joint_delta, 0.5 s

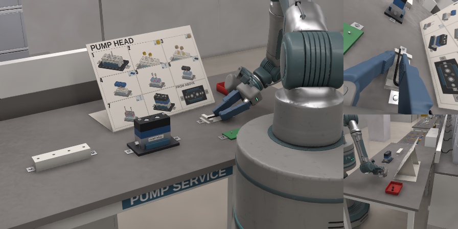R joints 21 69 84 54 74 11, 574 -4 25, -6 86 -50, 96 19 21, 15. Torso joints 252. Base. Camera -852 577 675, 88 -26 -39, -29 -95 -3

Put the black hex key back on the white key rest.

R503418508483546562573 B500500500
